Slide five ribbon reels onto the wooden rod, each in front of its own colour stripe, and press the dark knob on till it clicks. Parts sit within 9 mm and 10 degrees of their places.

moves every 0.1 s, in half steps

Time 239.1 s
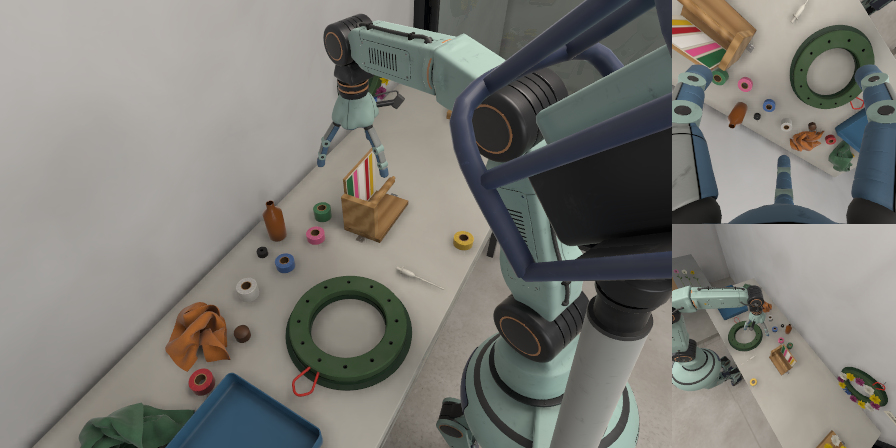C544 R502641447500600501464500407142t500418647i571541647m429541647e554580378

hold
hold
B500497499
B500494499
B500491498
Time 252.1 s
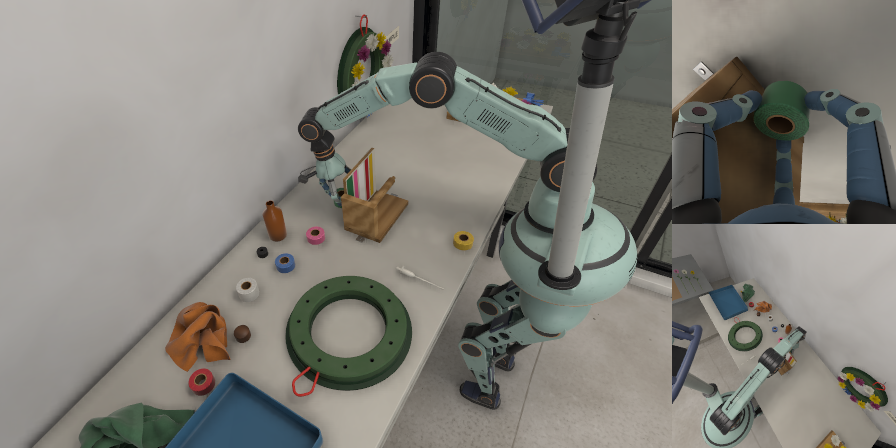C544 R486718509519598493507506600051t500467646i528516646m470517646e548623491

R508432535493482524500
R506444539492478528500
R508450538492480528500
R508452538492480528500
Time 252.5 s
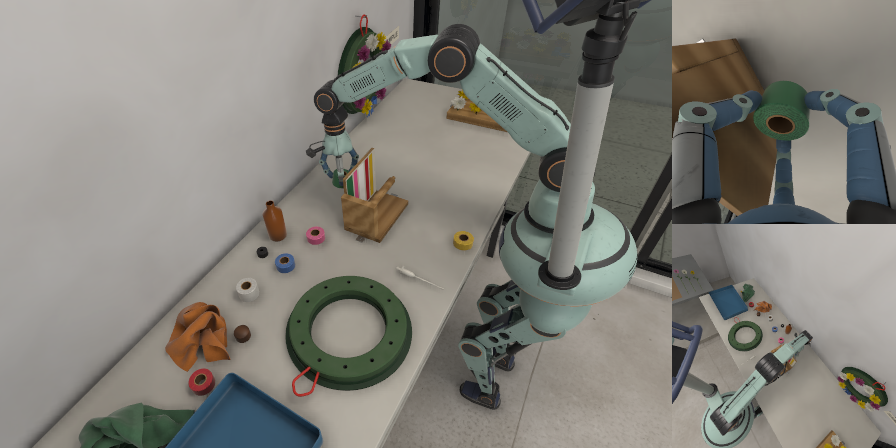C544 R487706517500599489490511599051t500467646i528516646m470517646e559610494

R508454538492480528500
R509456539493480527500
R511458541493478530500
R515460542493478530500
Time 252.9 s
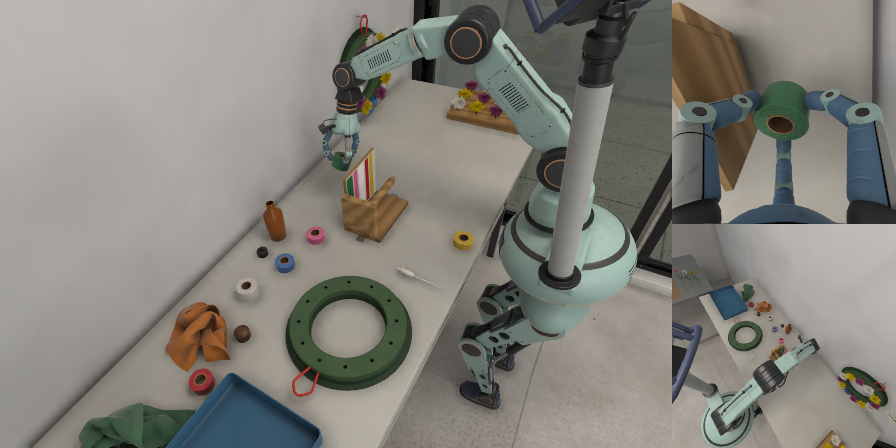C544 R489696526480596482471511595051t500467646i528516646m470517646e569602497

R519460544492480528500
R522464543492480528500
R526468542492478528500
R532472542493478530500
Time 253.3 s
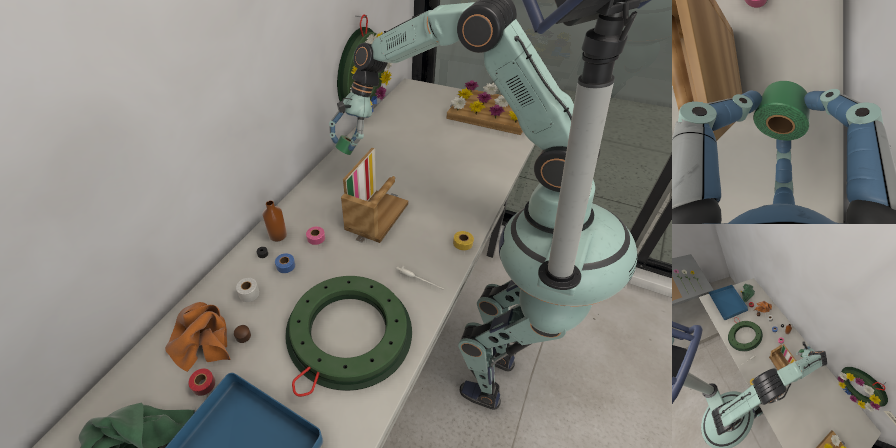C544 R494688535463589472454508588051t500467646i528516646m470517646e577598502

R538480542493480530500
R546490536493480527500
R549500533493478527500
R553510526493478530500
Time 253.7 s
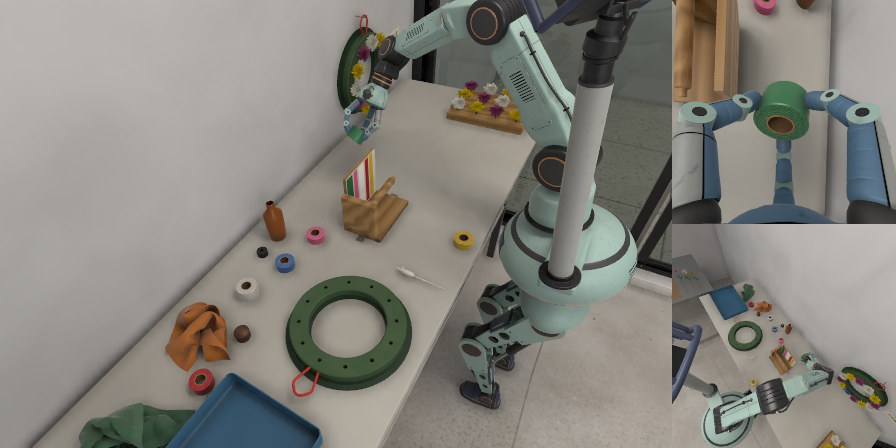C544 R504686543450578461440501580051t500467646i528516646m470517646e584597508

R554516522493480530500
R554522516492478528500
R553528512492478528500
R551530510493480527500
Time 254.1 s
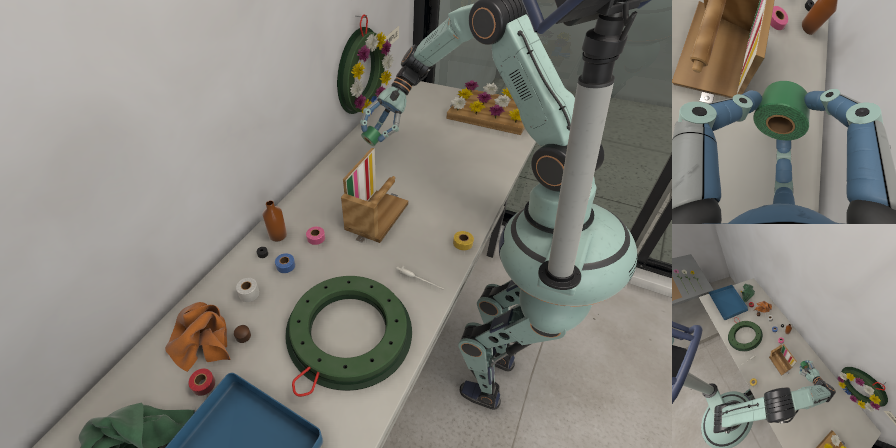C544 R515691546441563449429490570051t500467646i528516646m470517646e588600516

R551532508493478527500
R551534505493478530500
R548536505492480528500
R550538503492478528500
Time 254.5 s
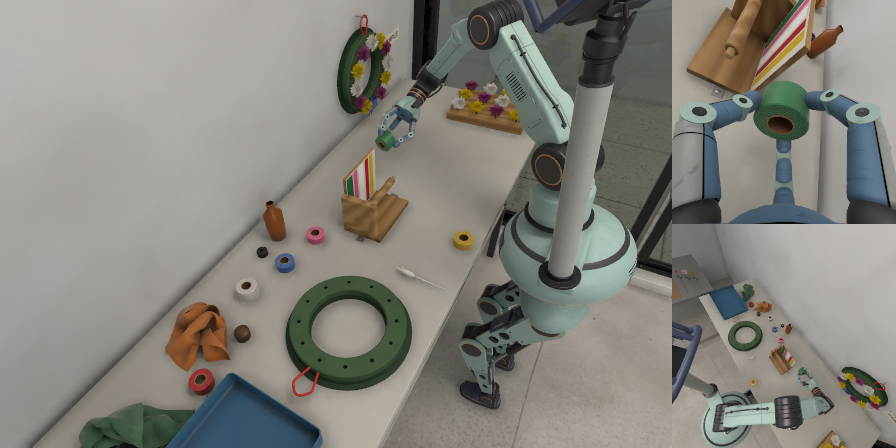C544 R526698546438546436422477558051t500467646i528516646m470517646e590608527

R548538502493478530500
R547538501493478530500
R545540499493480527500
R549546498493482524500
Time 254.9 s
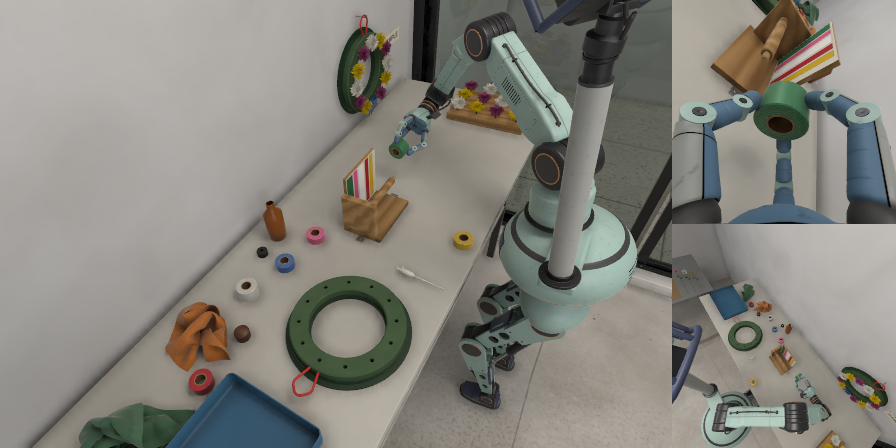C544 R537707546441530425421462547051t500467646i528516646m470517646e591621538

R551548493495484520500
R538538492497490511500
R521526490499496504500
R510512493
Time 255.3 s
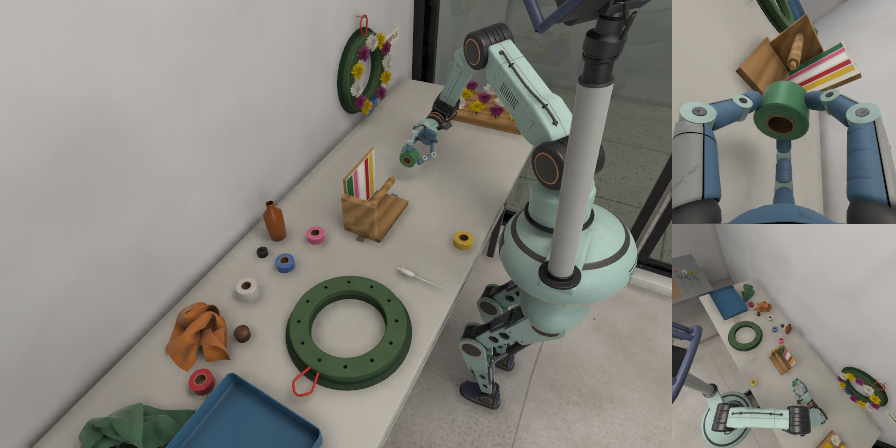C544 R544714544444523421421457543051t500467646i528516646m470517646e593630544

hold
hold
R493500490
R484502476
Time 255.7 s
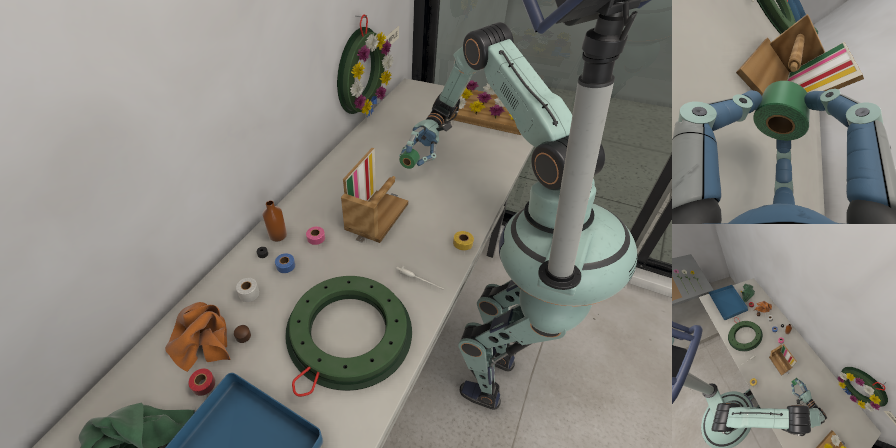C544 R543714543444523421421457543051t500467646i528516646m470517646e593629544

R471502458
R459502438500498500500
R453500430
R455500432
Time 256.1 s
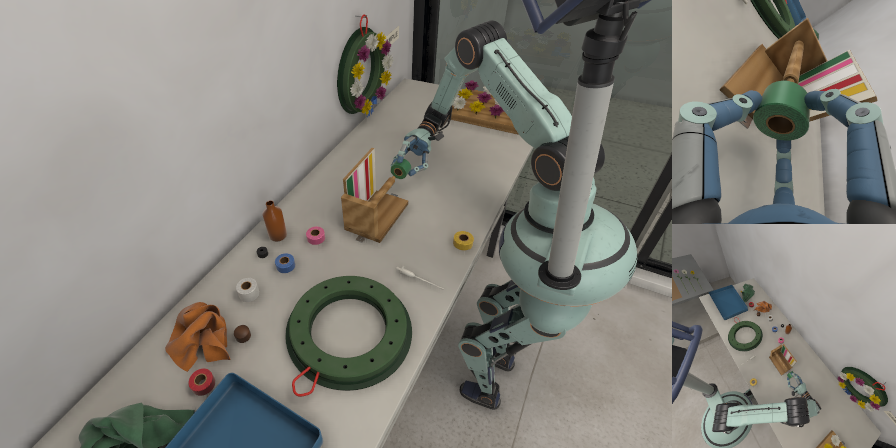C544 R534714529444523420421457543051t500467646i528516646m470517646e586626539

R466500445
R475500459
R480500466
R480500469
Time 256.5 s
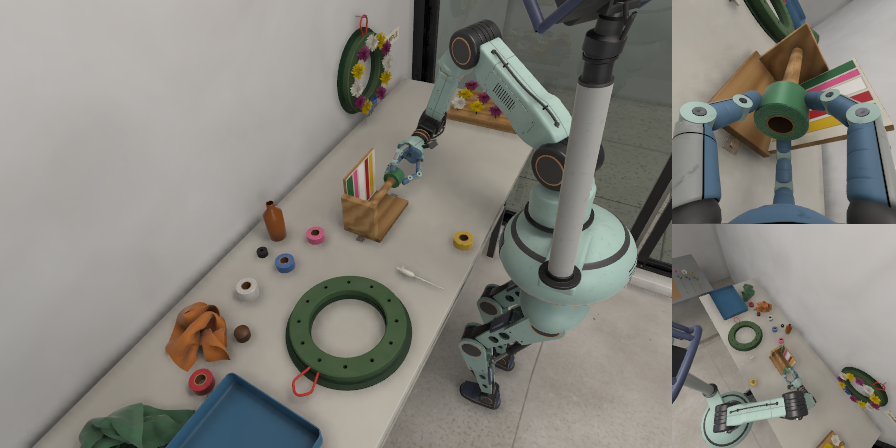C544 R529714520444523420421457543051t500467646i528516646m470517646e581623534

R478500468i481489492m521487491
R481500468
R484500471
R487500479
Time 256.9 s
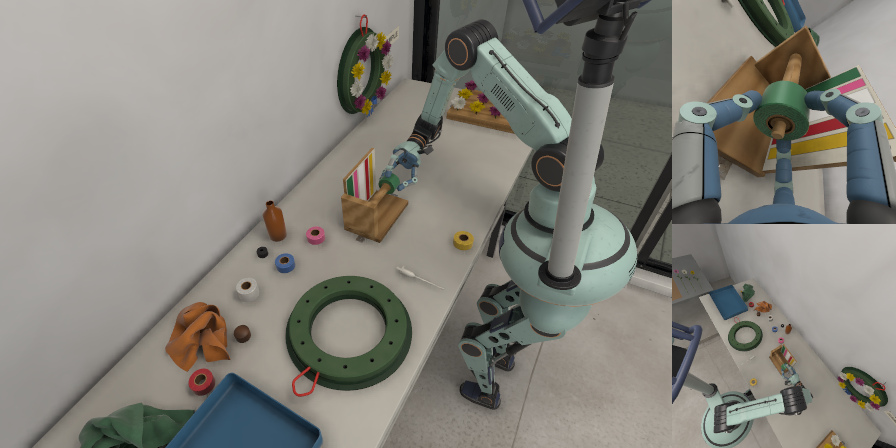C544 R525714514444523420421457543051t500467646i528516646m470517646e578622531

R493500487
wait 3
Rt500508498i490495497m511493497
Rt500501500i499500500m501500500
Rt500498500i502501500m498501500
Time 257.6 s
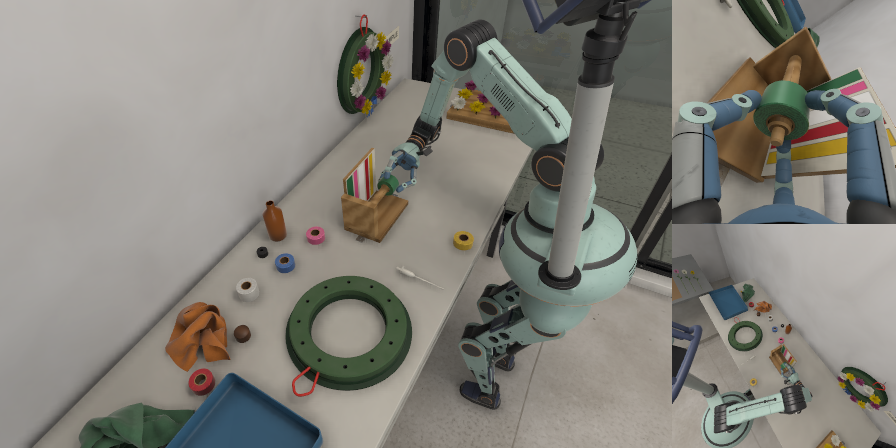C544 R524714513444523420421457543053t500466647i529517647m469518647e577622530

Rt500496500i504502500m497502500
Rt500494500i507504500m495503500
Rt500494500
Rt500497500m498502500
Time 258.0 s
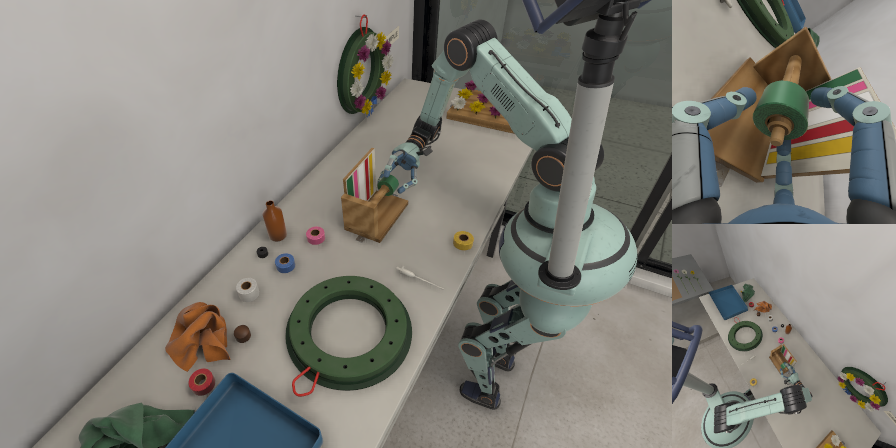C544 R524714513444523420421457543065t500459646i535520647m464520647e577622530

hold
R504500507
R510500518
R520500536t500495500i504502500m496502500
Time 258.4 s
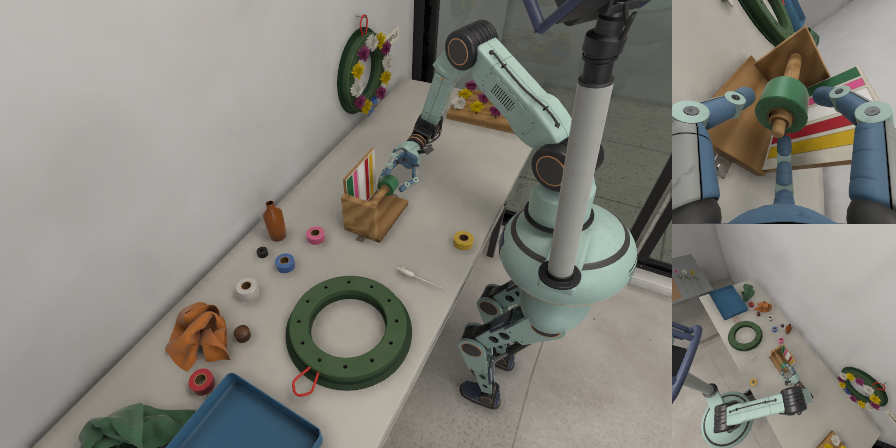C544 R526714516444523420421457543066t500459646i536521647m464521647e578622531

R535498559501500499500
R540486574507500496500t500496500
R534468580514500491500
R510446565521500487500
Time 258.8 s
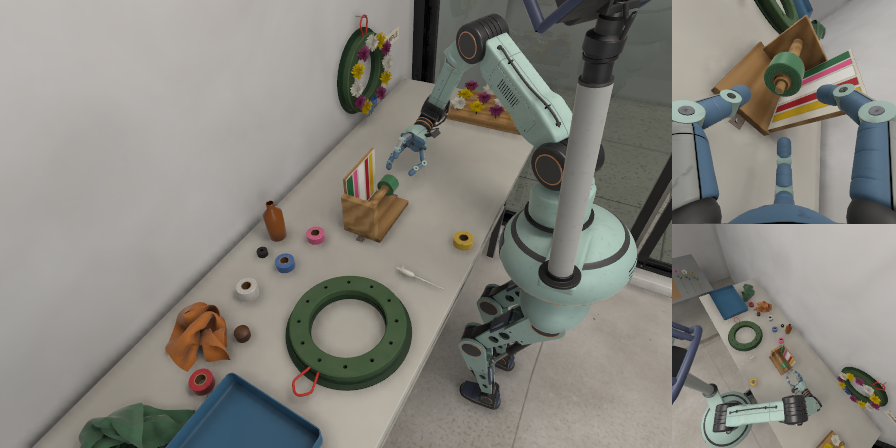C544 R533710532446532422419457540075t500455646i539522647m461523647e586620535

R477420536527500484500
R451406508529500481500
R439406491529500481500
R437412481528500483500
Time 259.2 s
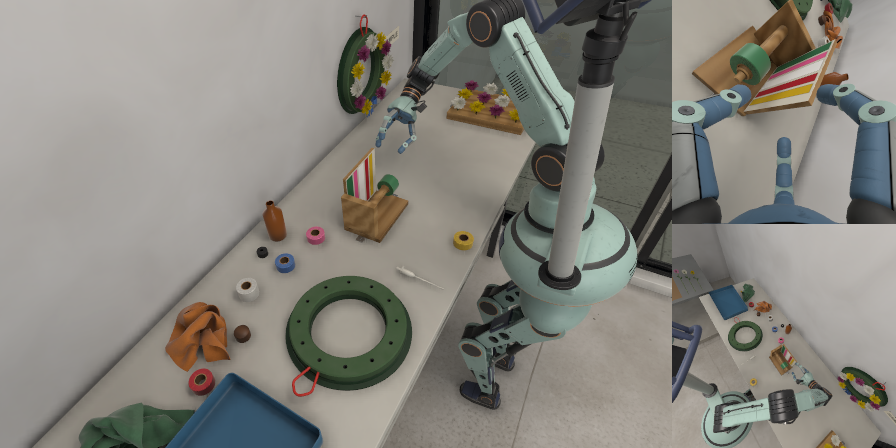C544 R523691533452555432413462531075t500455646i539522647m461523647e587603520

R434414476528500483500
R430416472529500481500
R427424466529500481500
R423430459529500481500
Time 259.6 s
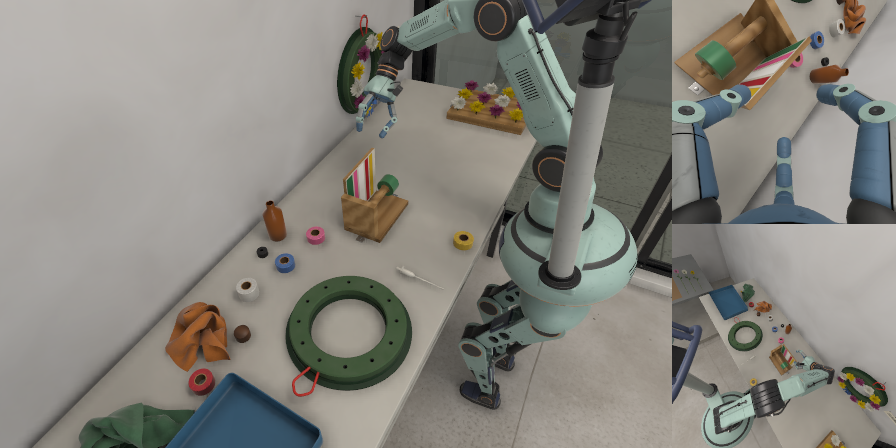C544 R507673527462576447408469523075t500455646i539522647m461523647e587593504

R420440453528500483500
R417452445528500483500
R418472438528502483500
R421496429528502483500
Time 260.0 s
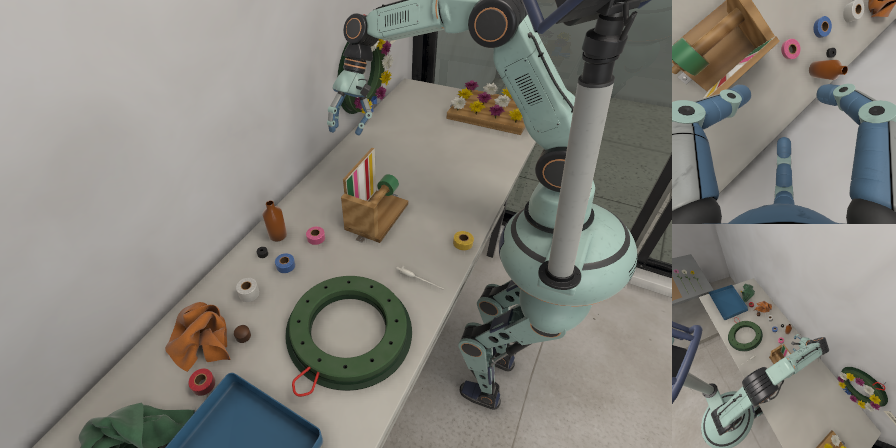C544 R489665515473590465404478517075t500455646i539522647m461523647e581592494

R428520425529500481500
R434542425529500481500
R441558426529500484500
R451572430529500484500
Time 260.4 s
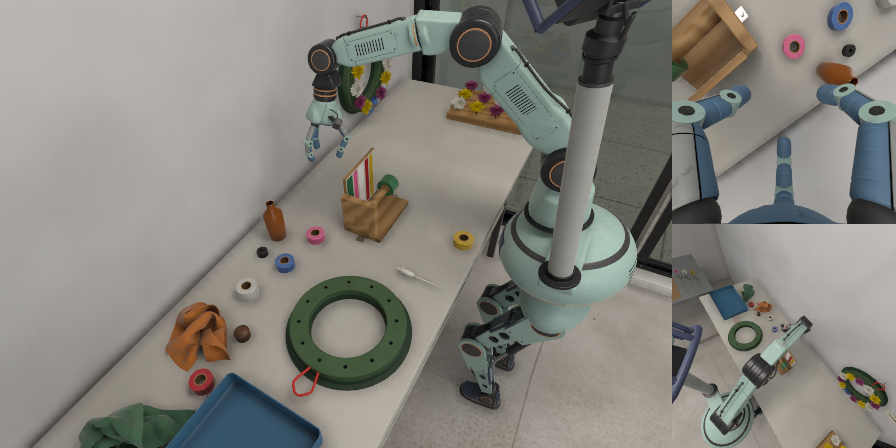C544 R476675499487598487402489513075t500455646i539522647m461523647e568598486

R461580437529500481500
R466584443527500484500
R469590448524500487500
R477594455517500488500
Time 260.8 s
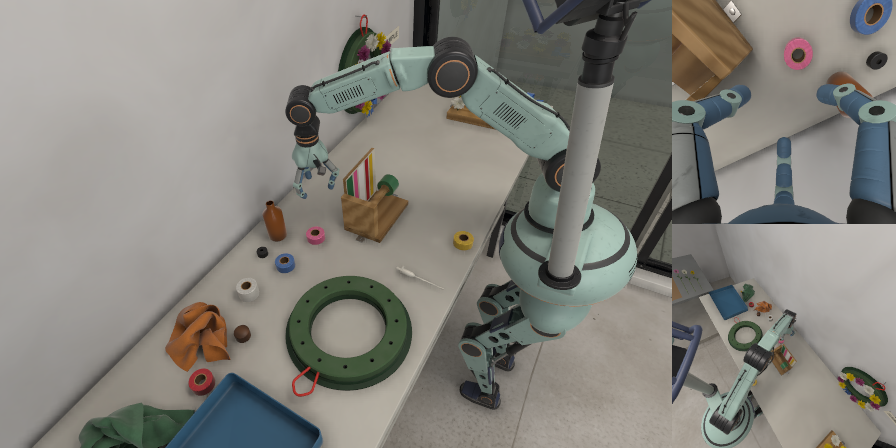C544 R469695487500600506401499512075t500455646i539522647m461523647e554610477

R481600462508500494500
R485598472504500499500
R491592480
R497576486
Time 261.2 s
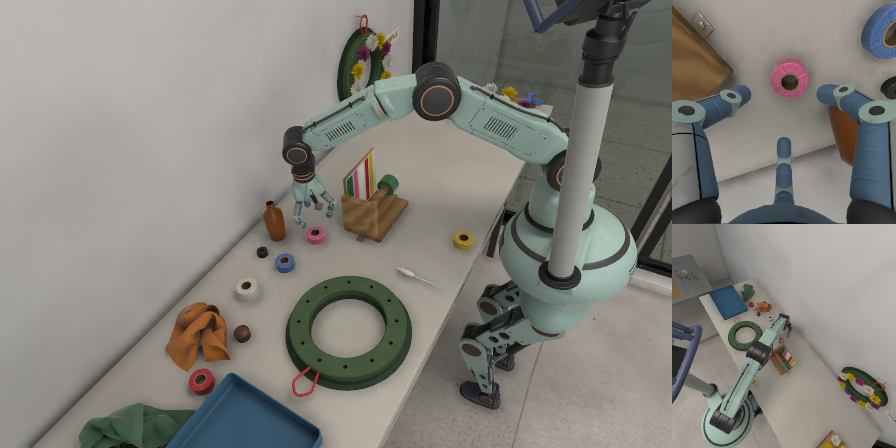C544 R466716481502600509401501512075t500455646i539522647m461523647e546621473

R498550493
R499526499
hold
R501502501
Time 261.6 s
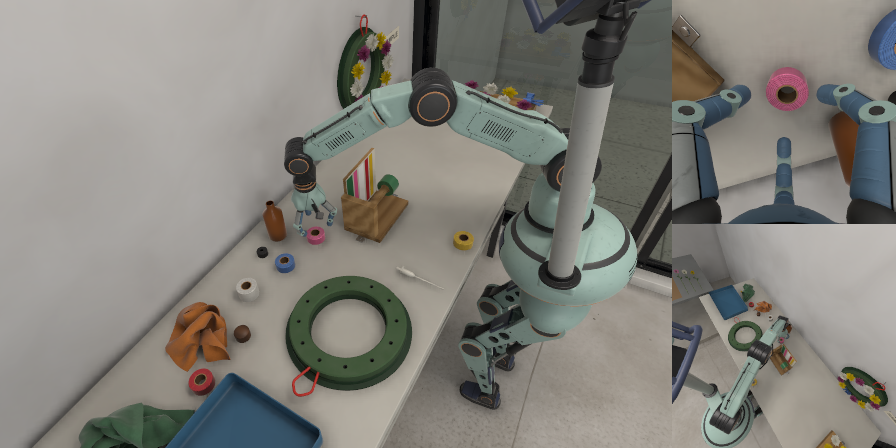C544 R466721481501600509401500512075t500455646i539522647m461523647e544624473

hold
hold
R497512500
R496526499
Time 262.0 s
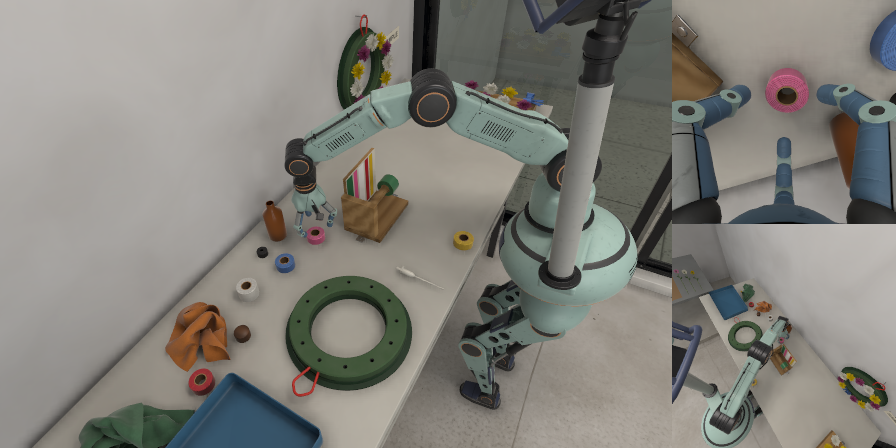C544 R465723481501600509401500512075t500455646i539522647m461523647e544625473

R496540499499500501500
R497546500t500505500i496498500m504497500
R499540501
R500526500t500505500i496498500m504497500
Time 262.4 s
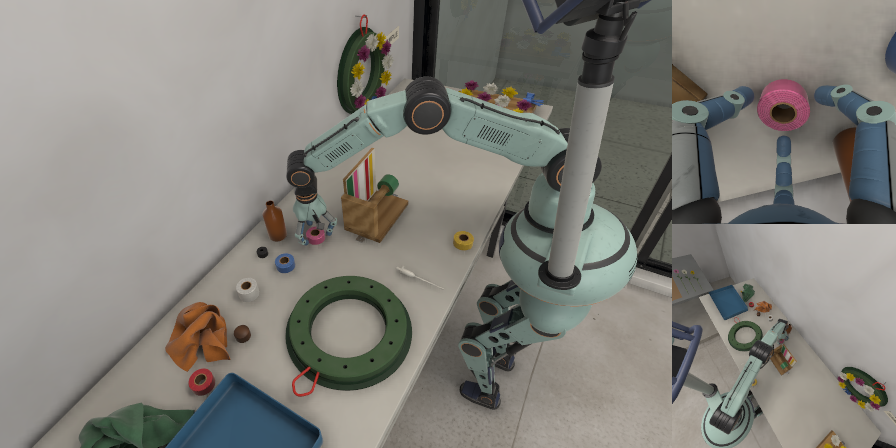C544 R465732481501600508401500512068t500459647i537521647m464521647e542629473

R500512500t500505500i496498500m504498500
R500504500t500505500i496498500m505498500
Rt500505500i496498500m505498500
Rt500505500i496497500m505497500
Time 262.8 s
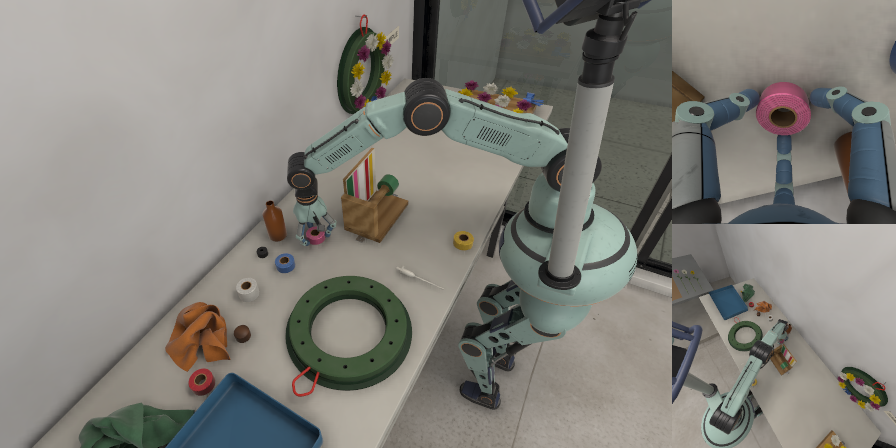C544 R465733481501600508401500512058t500464647i533519647m468519647e541630473

Rt500505500i495497500m504497500
Rt500505500m504497500
Rt500501500i498499500m502499500
Rt500507498i491495497m509495497
Rt500513495i483490493m517490493
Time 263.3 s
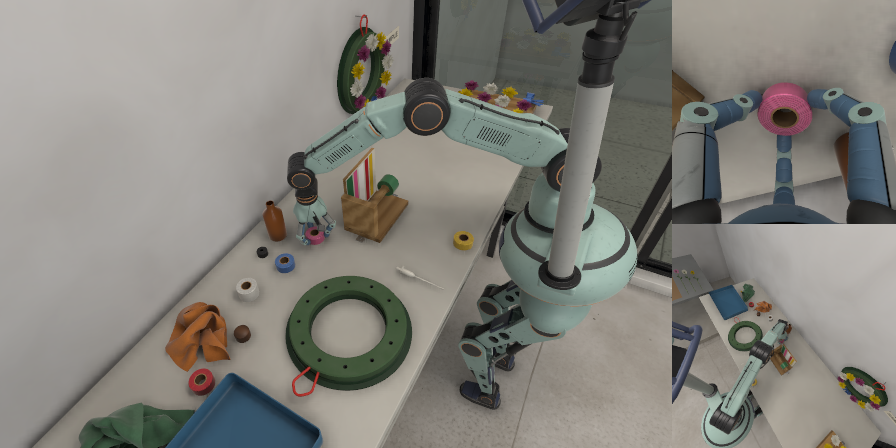C544 R465733481501600508401500512052t500467647i530517647m471517647e541630473

Rt500517494i478487491m522487491
R500498500
R500488500i480489492m520488492
R500470500
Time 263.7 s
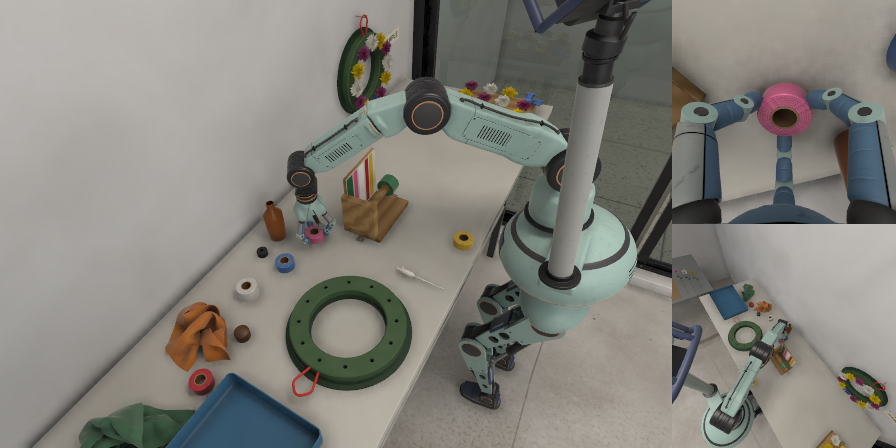C544 R465731481501600508401500512050t500468646i530516646m472517646e542630473

R500444500i479489492
R501420501496500501500
R507402504489500506500
R513396507483502512500
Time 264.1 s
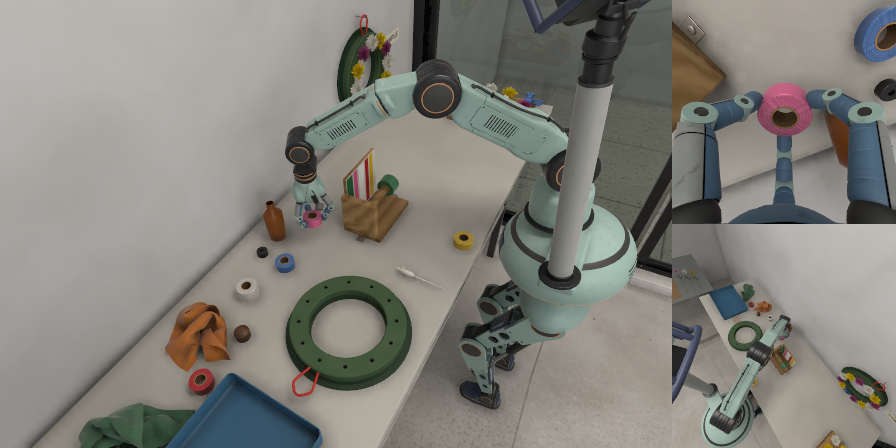C544 R466712481497600503401497512050t500468646i529516646m472517646e547620474

R523396514478502515500
R533400521473500516500
R543402525471500516500
R551408530471500516500
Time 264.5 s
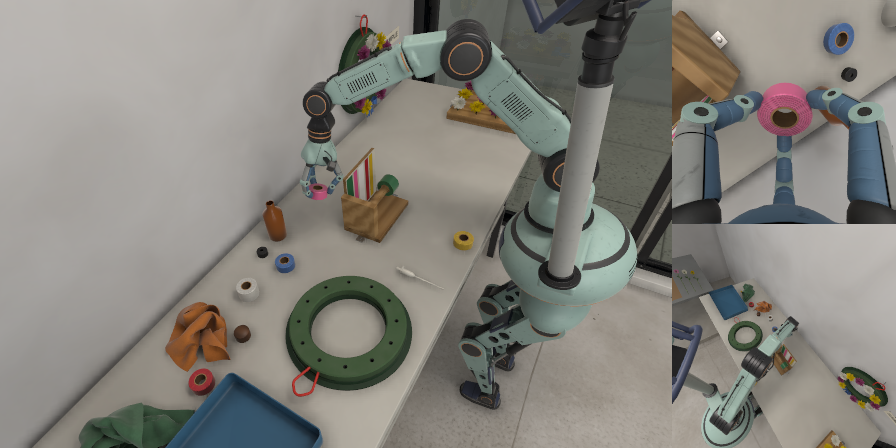C544 R473690485484597483402487515050t500468646i529516646m472517646e562602480

R559418534471500516500
R566422541469500518500
R572434550469500518500
R576450557471498516500
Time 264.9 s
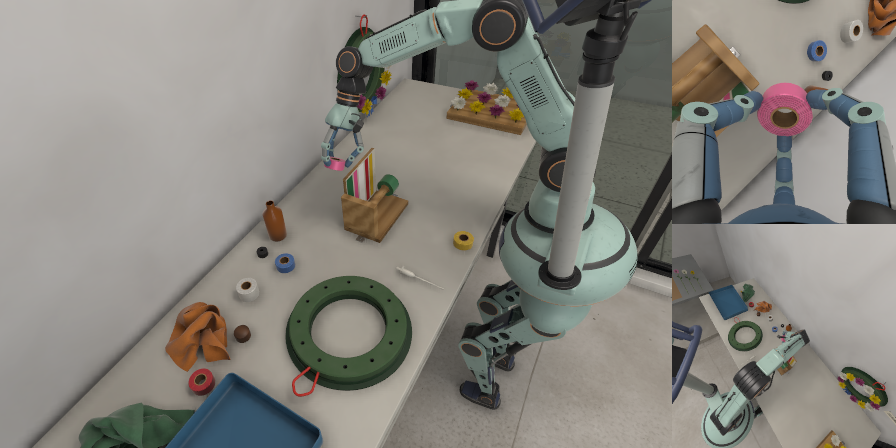C544 R486675493472589465404478518050t500468646i529516646m472517646e579590486

R580464564471498516500
R582480568471500516500
R583498572472500517500
R581512575472500517500
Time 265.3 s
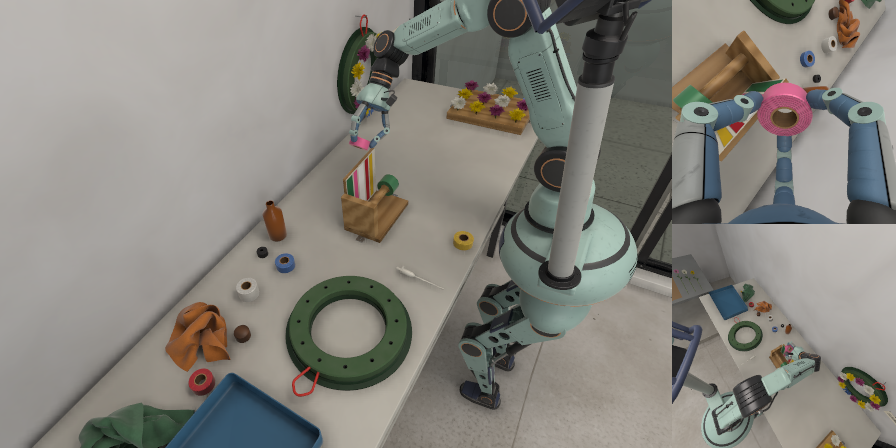C544 R506671509460573444408468524050t500468646i529516646m472517646e590587492

R576524574471500516500
R572534572471498516500
R569544572472498517500
R569550572472500517500
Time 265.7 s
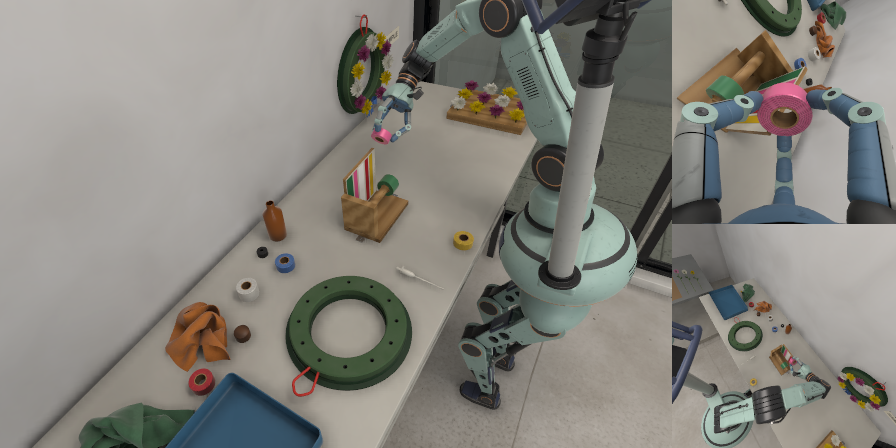C544 R522678525451553430413462532050t500468646i529516646m472517646e591593507

R566556567473500516500
R565562565472500517500
R561566564472500517500
R556572560471500516500
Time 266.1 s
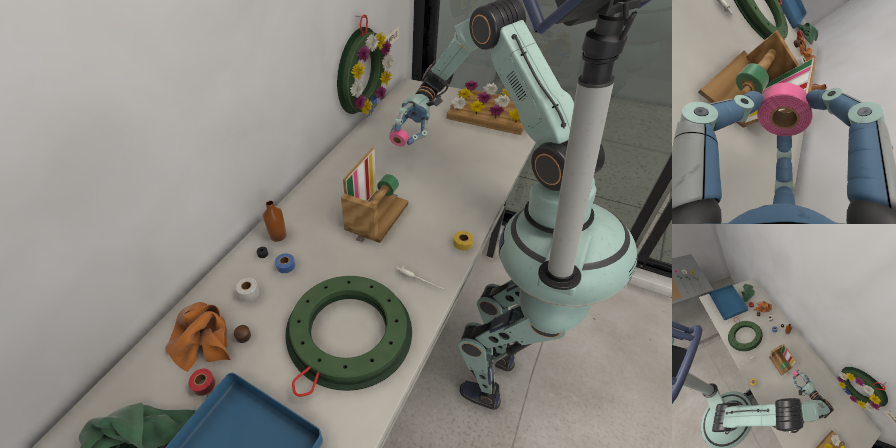C544 R536691539446529421419459541050t500468646i529516646m472517646e592609528

R550582549472500515500
R542588535476500516500i479490492m519487492
R524588509482500513500
R503580486487500507500
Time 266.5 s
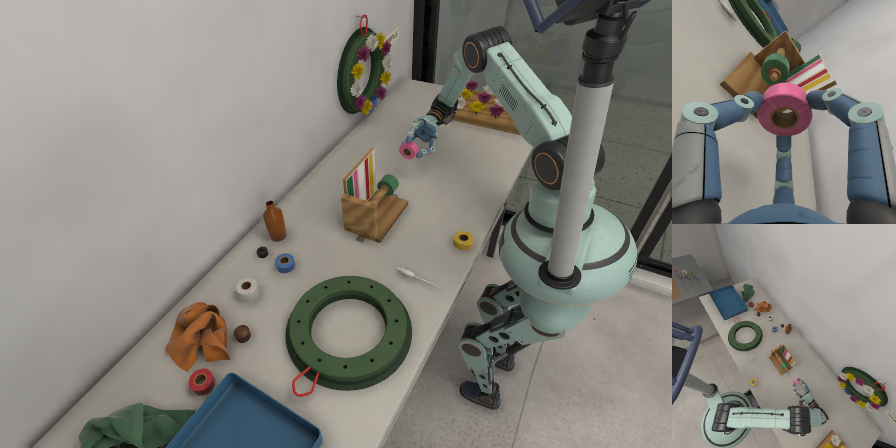C544 R543710545444510418423458548050t500468646i529517646m472516646e593632545

R491552475494500503500
R488526478
R491510486
hold
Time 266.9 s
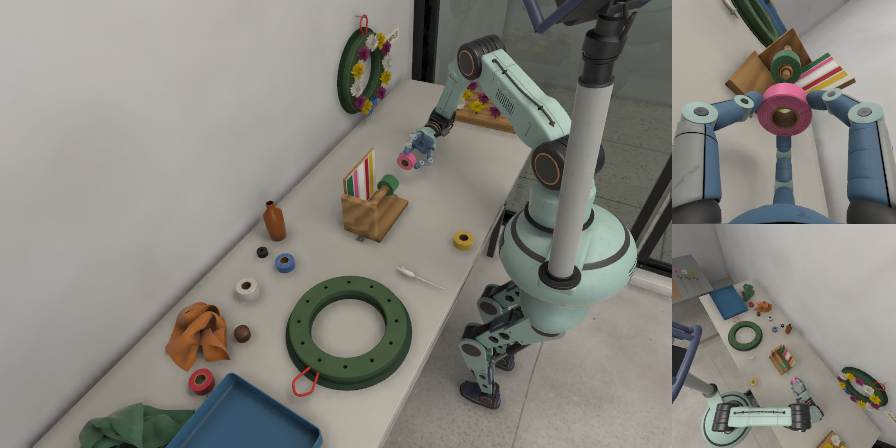C544 R541715541444508418423458548050t500468646i529517646m472516646e590638546

R500500500
hold
R500500497
R494500489
R485500478
